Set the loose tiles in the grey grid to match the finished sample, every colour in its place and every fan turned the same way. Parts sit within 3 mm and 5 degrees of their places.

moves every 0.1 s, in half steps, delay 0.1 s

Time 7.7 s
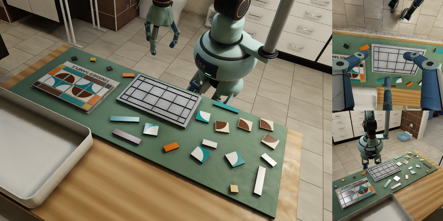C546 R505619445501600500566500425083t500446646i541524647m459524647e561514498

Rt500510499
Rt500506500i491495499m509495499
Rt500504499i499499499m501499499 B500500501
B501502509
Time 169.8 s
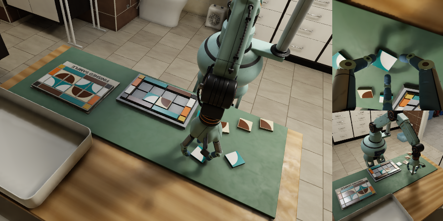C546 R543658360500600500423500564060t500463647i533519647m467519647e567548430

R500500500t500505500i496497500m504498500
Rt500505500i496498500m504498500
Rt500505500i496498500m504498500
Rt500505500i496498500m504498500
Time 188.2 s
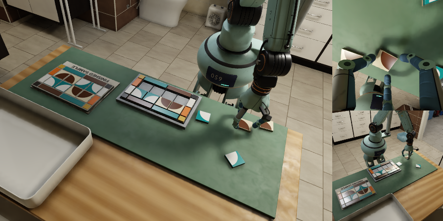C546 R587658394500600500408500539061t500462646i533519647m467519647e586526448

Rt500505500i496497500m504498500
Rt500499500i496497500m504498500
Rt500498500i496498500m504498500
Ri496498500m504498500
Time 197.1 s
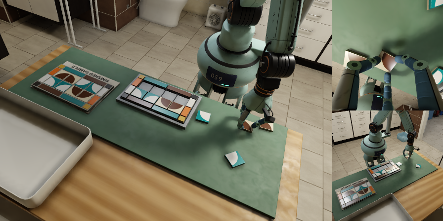C546 R590657393500600500407500538042t500474647i526512647m472516647e587526447

R498496501
R500492500
R500488500
R500486500
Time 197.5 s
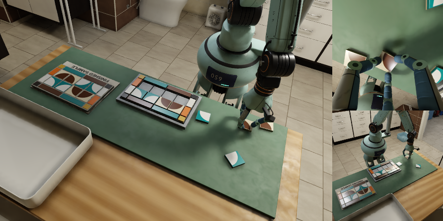C546 R590656394500600500407500538041t500475647i526511647m472518648e587525449

R500482500
R500480500
R498478501502498499500
R487470506501492497500
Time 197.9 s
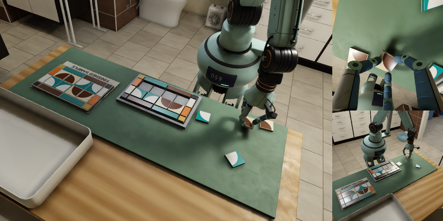C546 R590652394500600500407500538041t500475647i526511647m472518648e587523451

R470466512499484498500
R442476524498470501500
R414492537498456501500
R395500544497450499500
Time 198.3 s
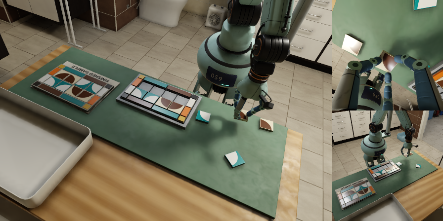C546 R578647399501600499401501517041t500475647i526511647m472518648e583520458

R382500549497446499500
R381500551497446502500
R377502553497446502500
R377500553497446502500
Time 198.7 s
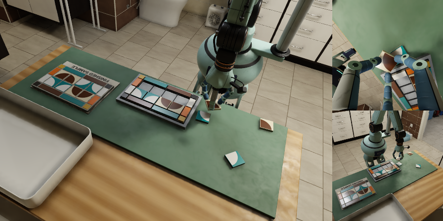C546 R552647409502600496403501477041t500475647i526511647m472518648e575519464

R377500553497446502500
R377500553498446504500
R375500552498446504500
R375502552496446505500
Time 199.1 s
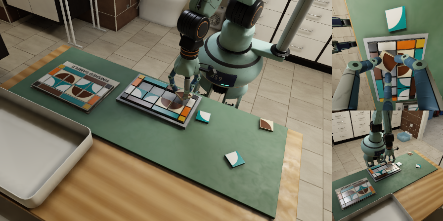C546 R525647421503600494420499440041t500475647i526511647m472518648e565520466

R381502551496446505500
R389502548496446505500
R405502540498450504500
R431510529498464504500
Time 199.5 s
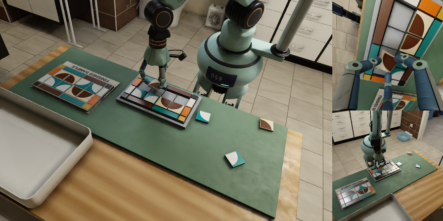C546 R501647431504600492449495414041t500475647i526511647m472518648e553525468

R458518516499478503500
R481514507499490503500
R494504501
R500498500501500502500
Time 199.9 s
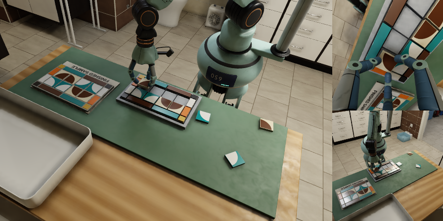C546 R495650433504600491458494409041t500475647i526511647m472518648e549527467

hold
hold
R502508499501500502500
R503516501
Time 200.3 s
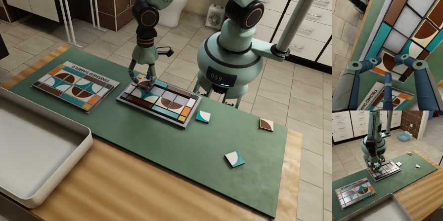C546 R495650433503600492458494409041t500475647i526511647m472518648e549527467

R503516501
R500510500
R499504503
R499502506501500502500
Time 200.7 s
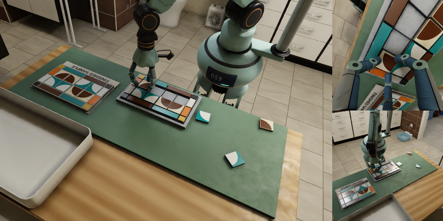C546 R496653433503600492458494409041t500475647i526511647m472518648e548528466

R499502503509500504500
R502504496515500505500
R501504494512500504500
hold
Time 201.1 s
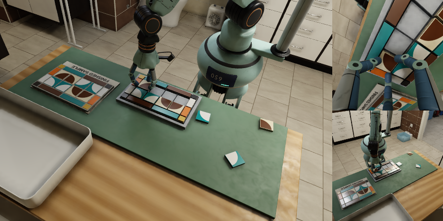C546 R496653433500600499458499409041t500476647i526511647m472518648e548528465

hold
Rt500511495i482493492
Rt500504497i488497495m512491495
Rt500492500i501504499m500498498
Rt500484500i510509499m492503499
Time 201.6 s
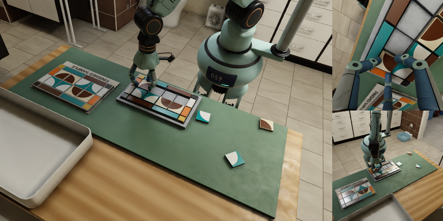C546 R496653433500600500458500409041t500475646i526511647m472518648e549528464

Rt500482501i512511500m491504499
Rt500489500i510509500
Rt500496500i504504500m496502500
hold
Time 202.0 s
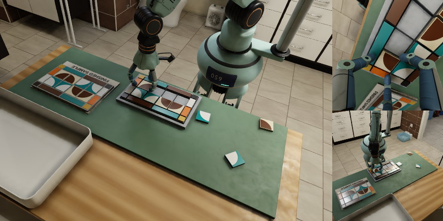C546 R496653433500600500458500409068t500458646i536521646m464521646e549529464

hold
R500496500
R500492500
R500486500
R501482502
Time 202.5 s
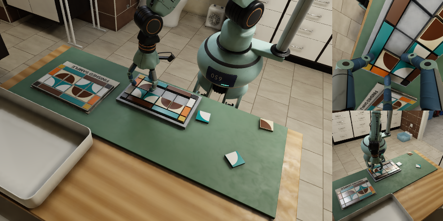C546 R496652433500600500458500409068t500458646i536521646m463521646e549528465

R501486502
R500494500
hold
hold
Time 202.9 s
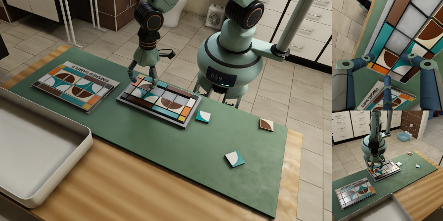C546 R496650433500600500458500409068t500458646i536521646m463521646e550527466

R508500490500502500500
R521500477500506500500
R541500456500514500500
R558502438500520500500
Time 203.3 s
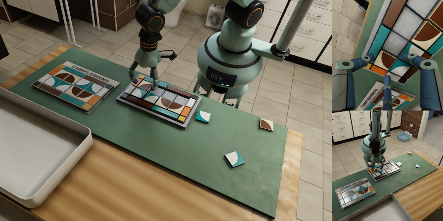C546 R498650431500600500456500410068t500458646i536521646m463521646e551527465

R575502423500522500500
R583500413499522498500
R585500410499522498500
R584502412499522498500
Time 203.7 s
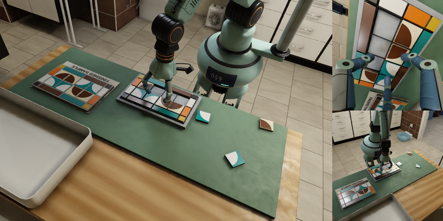C546 R515650412500600500441500419068t500458646i536521646m463521646e560527457

R583502411497522499500
R583500411497522499500
R585500410499524498500
R583500411499524498500
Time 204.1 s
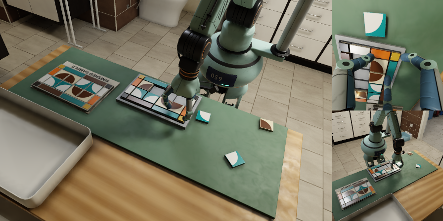C546 R534650393499600500428500430068t500458646i536521646m463521646e566530449

R583502411499522498500
R585502410499522498500
R583500411499522498500
R583500413497522499500
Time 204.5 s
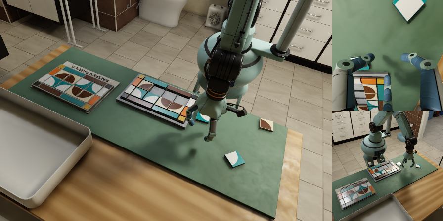C546 R553651374500600501417500444068t500458646i536521646m463521646e573536439

R577502419497522499500
R566506428499520498500
R545516451499516498500
R529526470500510500500
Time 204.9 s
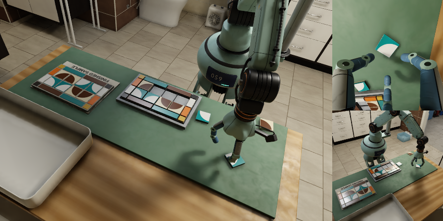C546 R567651359500600500410500456068t500458646i536521646m463521646e578542432

R512520485
R504508495497500499500
hold
hold
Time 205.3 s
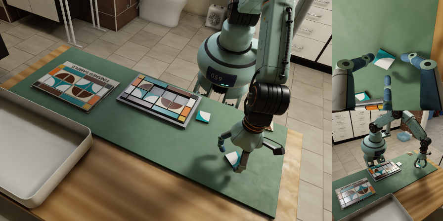C546 R571655354500600500408500460068t500458646i536521646m463521646e579546428

R498504504500498500500
R497508507
R497512507500498500500
R499516503
